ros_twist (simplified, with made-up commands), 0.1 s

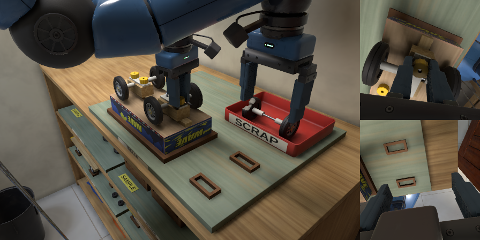R 564 -346 1016, 0 0 -100, 4 -100 0, 94. L 526 -115 946, 1 0 -100, -97 -22 -1, 25. Base. Camera 190 -615 1248, 48 71 -52, 82 -57 -3

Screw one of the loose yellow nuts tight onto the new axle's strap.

right_twist: {linear: {x: 0.000, y: 0.000, z: 0.000}, angular: {x: 0.00, y: 0.00, z: 0.00}}
right_gripper: {position: 0.094}
left_twist: {linear: {x: 0.000, y: 0.000, z: 0.000}, angular: {x: 0.00, y: 0.00, z: -2.06}}
left_gripper: {position: 0.019}
cmd_vel: {linear: {x: 0.000, y: 0.000}, angular: {z: 0.00}}
